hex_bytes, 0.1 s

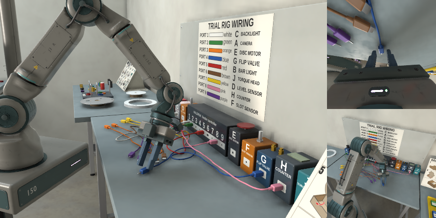R -53 359 777, -33 87 -37, 75 0 -66, 30. Base. Camera 1237, 0 24 97, 100 0 0

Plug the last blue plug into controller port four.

81C7FA82D800800800BAD800800800
